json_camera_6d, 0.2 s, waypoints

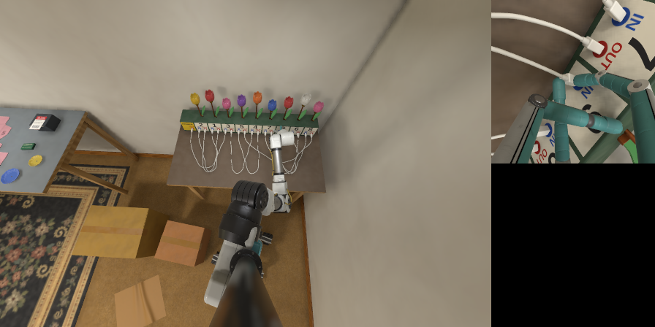R 245 -219 1291, 3 -27 96, 4 -96 -27, 43, tips 0 53 154, 11 1 197, 1 -20 190. Base. Head -72 66. Camera 1992, 0 -41 -91
{"arm": {"position": [0.245, -0.219, 1.291], "rotation": [-0.999, -0.044, 0.018, 0.037, -0.962, -0.270], "gripper": 0.043, "thumb": [0.000, 0.053, 0.154], "index": [0.011, 0.001, 0.197], "middle": [0.001, -0.020, 0.190]}, "base": [0.000, 0.000, 0.000], "head": [-1.260, 1.151]}

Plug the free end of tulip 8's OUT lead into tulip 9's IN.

{"arm": {"position": [0.244, -0.229, 1.292], "rotation": [-0.999, -0.044, 0.018, 0.038, -0.961, -0.275], "gripper": 0.028, "thumb": [0.000, 0.055, 0.154], "index": [0.001, 0.000, 0.195], "middle": [0.005, -0.005, 0.194]}, "base": [0.000, 0.000, 0.000], "head": [-1.261, 1.151]}
